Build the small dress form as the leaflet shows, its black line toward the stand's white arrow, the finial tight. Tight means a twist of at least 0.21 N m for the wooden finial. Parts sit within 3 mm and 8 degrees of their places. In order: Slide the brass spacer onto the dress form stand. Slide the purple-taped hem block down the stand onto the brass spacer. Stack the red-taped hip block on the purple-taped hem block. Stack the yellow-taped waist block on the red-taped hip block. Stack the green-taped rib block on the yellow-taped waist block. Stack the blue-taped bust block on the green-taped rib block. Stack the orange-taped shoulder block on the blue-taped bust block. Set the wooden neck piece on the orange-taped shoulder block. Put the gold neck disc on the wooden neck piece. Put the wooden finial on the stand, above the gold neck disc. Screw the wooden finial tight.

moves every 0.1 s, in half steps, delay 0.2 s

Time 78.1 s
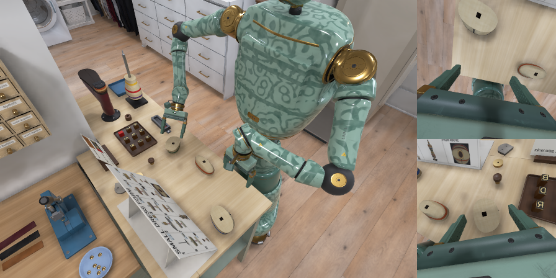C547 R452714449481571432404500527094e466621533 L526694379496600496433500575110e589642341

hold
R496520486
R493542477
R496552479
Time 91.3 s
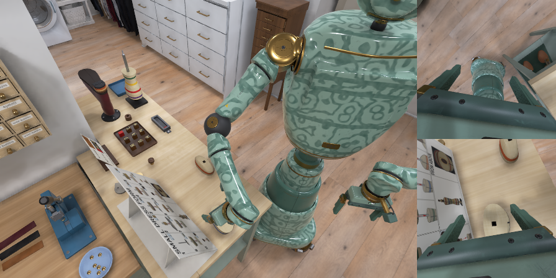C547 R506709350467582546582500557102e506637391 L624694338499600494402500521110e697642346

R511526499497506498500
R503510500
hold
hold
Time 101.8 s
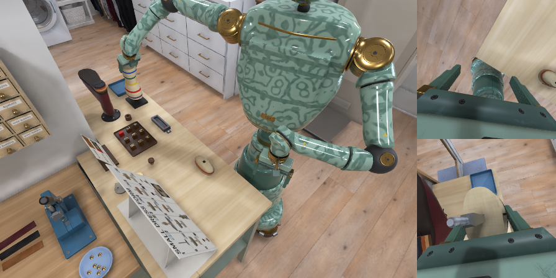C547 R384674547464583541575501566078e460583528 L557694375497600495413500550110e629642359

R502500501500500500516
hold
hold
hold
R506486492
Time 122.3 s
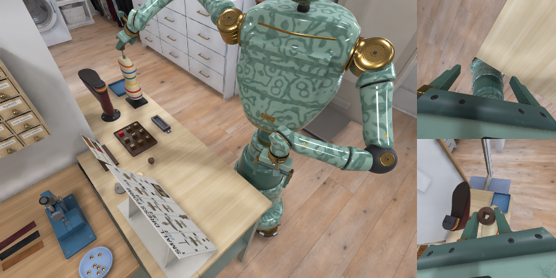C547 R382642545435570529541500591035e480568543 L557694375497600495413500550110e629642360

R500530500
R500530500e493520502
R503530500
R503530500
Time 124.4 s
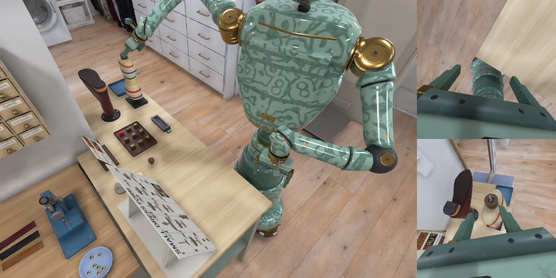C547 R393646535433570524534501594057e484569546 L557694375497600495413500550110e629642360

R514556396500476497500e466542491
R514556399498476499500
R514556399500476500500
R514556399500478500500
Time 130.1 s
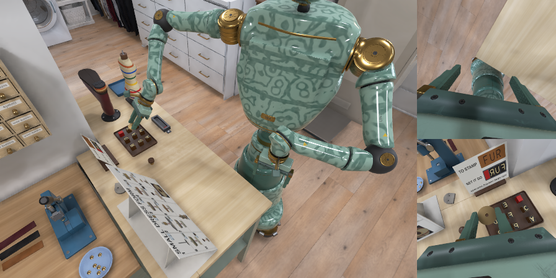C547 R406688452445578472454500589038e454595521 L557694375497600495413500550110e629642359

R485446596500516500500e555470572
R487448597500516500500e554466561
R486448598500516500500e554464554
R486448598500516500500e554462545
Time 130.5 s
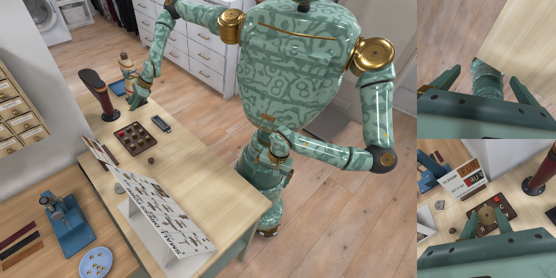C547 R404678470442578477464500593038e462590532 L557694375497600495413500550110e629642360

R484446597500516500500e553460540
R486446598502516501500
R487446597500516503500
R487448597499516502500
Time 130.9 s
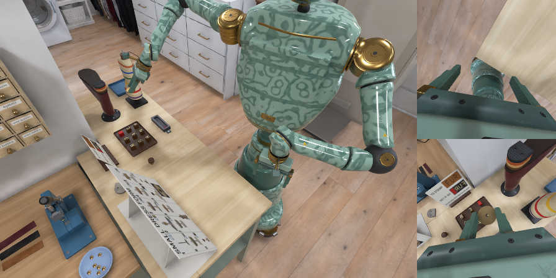C547 R401667491440579484475500597038e474582542 L557694375497600495413500550110e629642359

R485448596499516502500e537450509
R486446598502516501500e533450503
R487446600502518501500
R488448598500518503500
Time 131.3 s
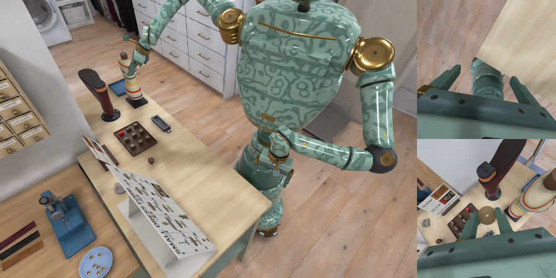C547 R398656511438578491486500599038e483571546 L557694375497600495413500550110e629642360

R488450595500518503500
R489452588500518503500e508456481
R491462569500516503500
R494474549500514503500
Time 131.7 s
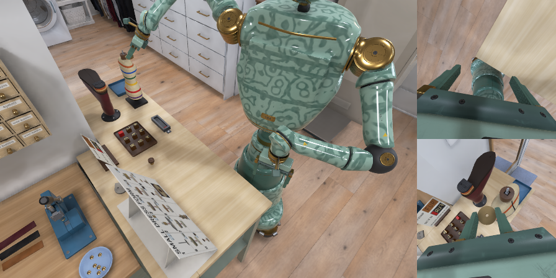C547 R395643534436577500500500600038e487557542 L557694375497600495413500550110e629642360

R497486526500510500500
hold
hold
hold
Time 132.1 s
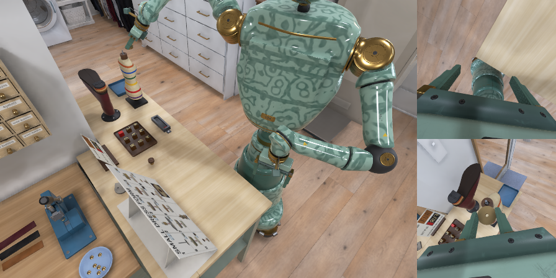C547 R394639543435576506509500600038e488555542 L557694375497600495413500550110e629642360

R502500501
hold
R490500500
R470500502
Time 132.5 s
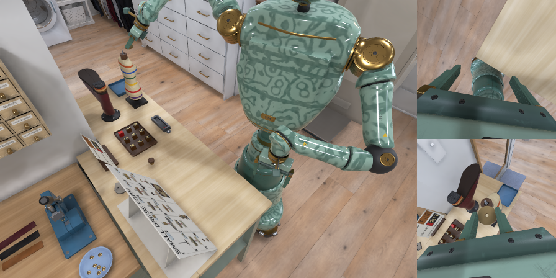C547 R394639543436576506509500600038e488555542 L557694375497600495413500550110e629642359

R456502504
R453504504
R463510504
R480516502
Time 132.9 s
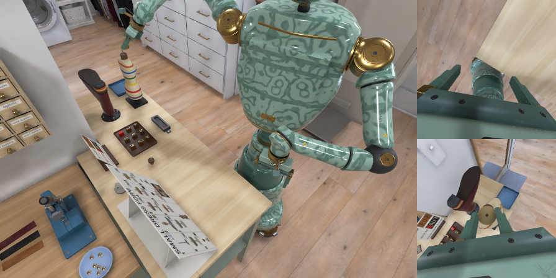C547 R387640543436576506509500600038e485559542 L557694375497600495413500550110e629642360

R492522501
R499524502
R503526500
R502524501
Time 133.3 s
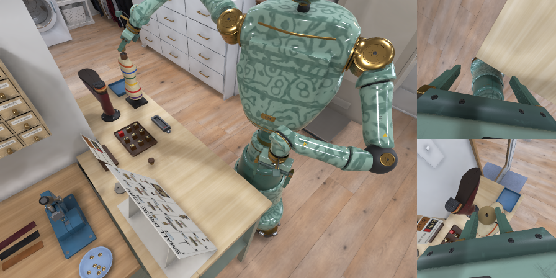C547 R383644544436576506509500600038e480565542 L557694375497600495413500550110e629642360

R500518500
hold
hold
hold
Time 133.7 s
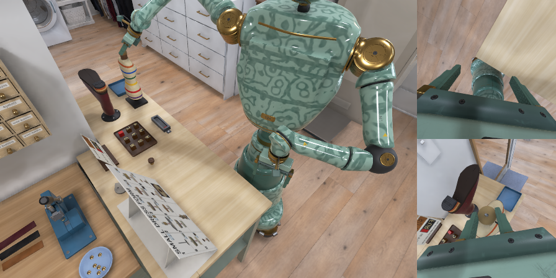C547 R383648544435576506509500600038e478565541 L557694375497600495413500550110e629642359

R501502498500500500516
hold
R500500500
hold
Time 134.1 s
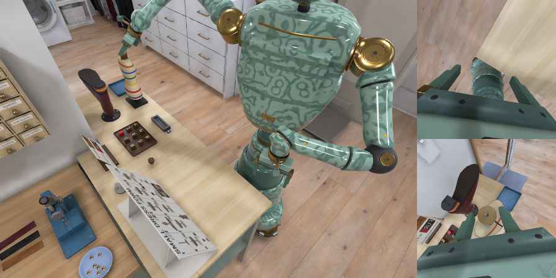C547 R383648544435576506509500600054e478565541 L557694375497600495413500550110e629642360

R504496501
R517478498
R533460493500498500500
R550456479499494494500
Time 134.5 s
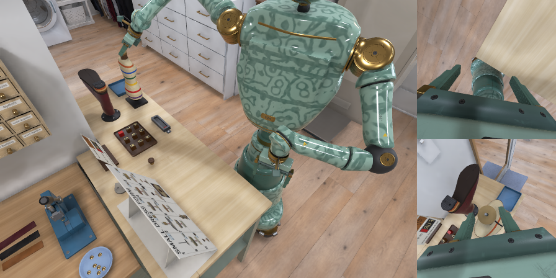C547 R384647544435576506509500600054e479564541 L557694375497600495413500550110e629642359

R561466459499488489500
R551498433498484486500
R536534413500482484500
R526556403501482483500
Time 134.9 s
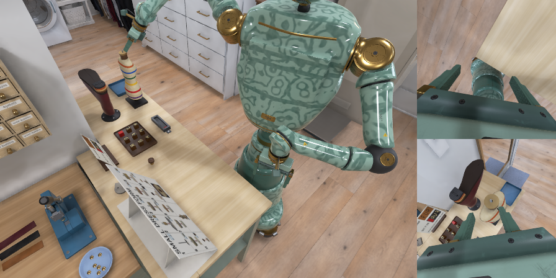C547 R395640536440580501502500600054e487556542 L558694375497600495413500550110e629642359

R523560403501482483497
R523560406500482484497
R524560409501484486500
R524560409501484486500
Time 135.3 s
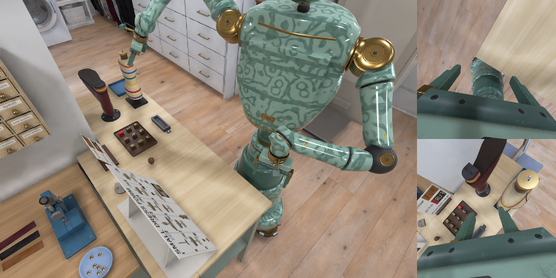C547 R399651518449586496490499600051e481556538 L557694375497600495413500550110e629642359

R523560406502482488500
R523558406502482488500
R525558407503482487500
R525556410503484487500
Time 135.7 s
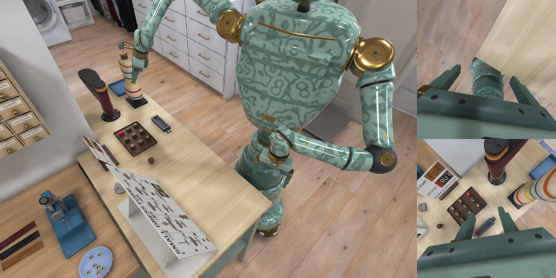C547 R404664498458590491478500598051e471563533 L557694375497600495413500550110e629642359

R525554410504484488500
R525554407504482488500
R527554409504482488500
R528554407504482488500
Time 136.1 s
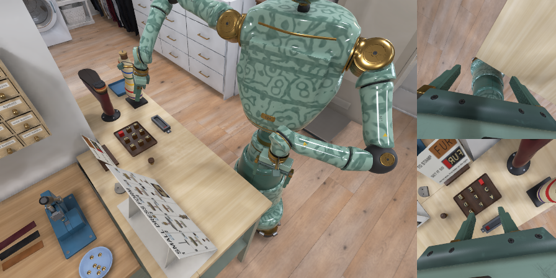C547 R409677479468594489466499594051e461574527 L557694375497600495413500550110e629642359

R529550408504482488500
R529550408504482488500
R529550408506482489500
R531550407506482489500
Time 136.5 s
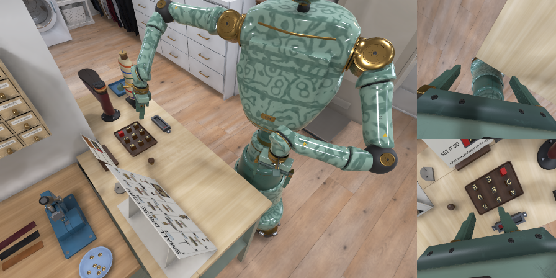C547 R416690457480597489453500588051e452595517 L557694375497600495413500550110e629642359

R531550407506482489500
R531550412509482489500e491574419
R531552412509482489500
R529556418509482489500
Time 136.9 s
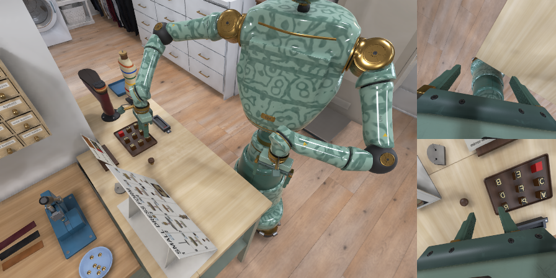C547 R421699440489599492443500582051e449609507 L557694375497600495413500550110e629642359

R526562432509482489500
R519558454507484491500
R511548476507488495500
R505528491
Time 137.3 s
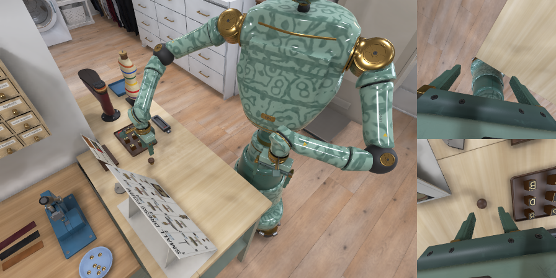C547 R428714423499600499432500573051e451626484 L557694375497600495413500550110e629642360

hold
hold
hold
R499520502
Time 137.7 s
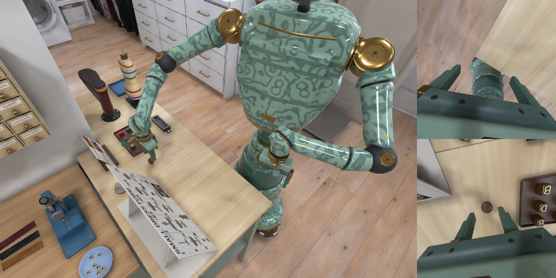C547 R428717422500600500430500571051e452628481 L557694375497600495413500550110e629642360

R499540502
R502546501
R500538500
R500528500
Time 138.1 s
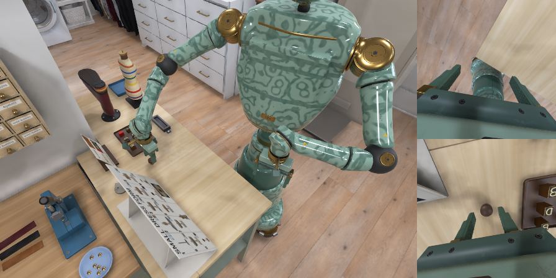C547 R428724422500600500430500571051e454632478 L557694375497600495413500550110e629642360

R502518501500500500460
R502508501500500500460
R500502500500500500467
hold
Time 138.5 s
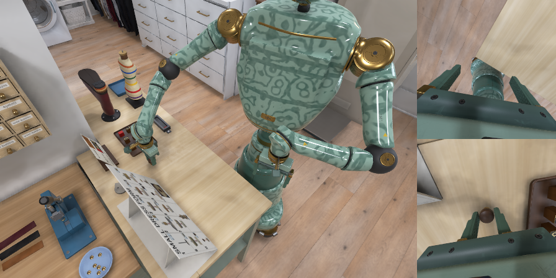C547 R428728422500600500430500571028e456634476 L557694375497600495413500550110e629642360

R500498500
R500480500
R502456501500496500500
R509430495500484500500
R520410488500470500500
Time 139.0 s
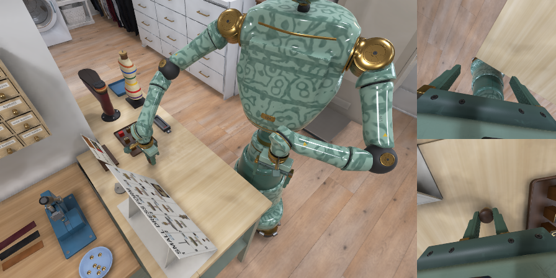C547 R428726422500600500430500571028e454632478 L557694375497600495413500550110e629642360

R533402478501458498500
R544402474502452497500
R551402469501450498500
R552404467501450498500
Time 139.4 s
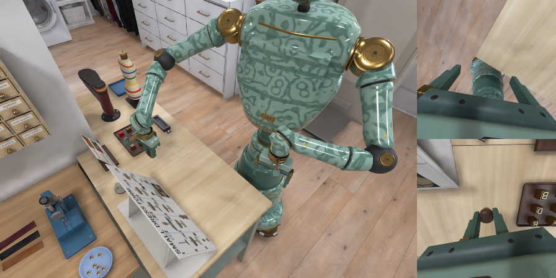C547 R433707418499600500415499553028e450623483 L557694375497600495413500550110e629642360

R552404467501452498500
R553404466501452498500
R553404466503454500500
R553406466503454500500
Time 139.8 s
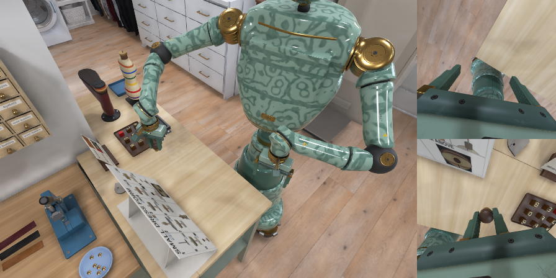C547 R444687411500600500402499520028e448617481 L557694375497600495413500550110e629642360

R552404467501456498500
R552402467501458498500
R552402467500458500500
R551404469500460500500
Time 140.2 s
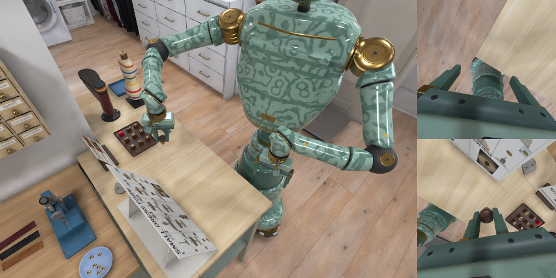C547 R455667404499600501401500487028e446611474 L557694375497600495413500550110e629642360

R549402470498462499500
R548402469500464497500
R546406471500464497500
R542414472500464500500
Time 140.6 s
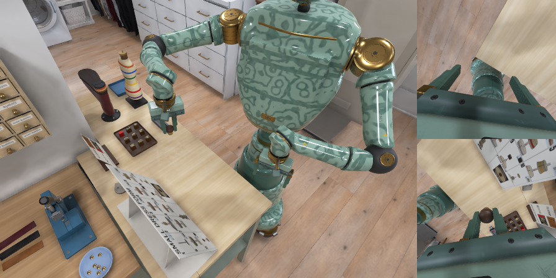C547 R464649398499600500407499463028e446605467 L557694375497600495413500550110e629642360

R533434481500468500500
R523456487500474500500
R511478493498486499500
hold
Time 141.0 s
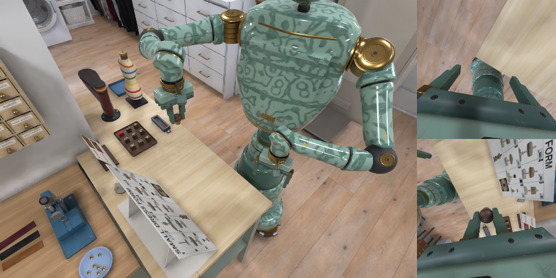C547 R473630392500600500421500439028e447594456 L557694375497600495413500550110e629642360

hold
R500500503500500500500
hold
B500497497
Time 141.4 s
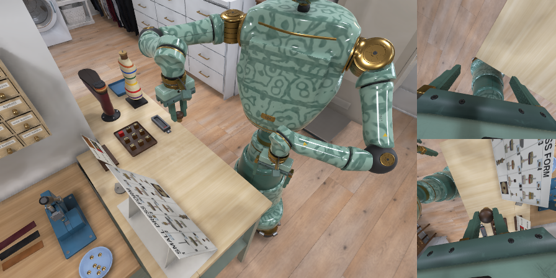C547 R474629392500600499424500435028e447594456 L557694375497600495413500550110e629642360

B500491493
B500485487
R495500503 B500478482
B500472476
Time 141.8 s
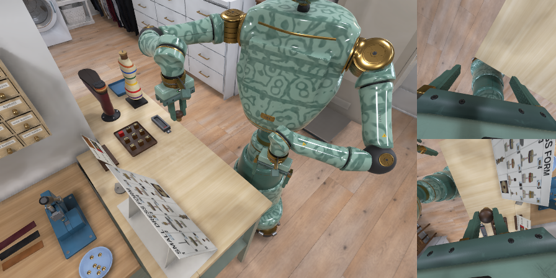C547 R472629394500600500423500436028e445594460 L555694376497600495414500551110e625642360

B500467472
B500462467
B499457463
B499453460
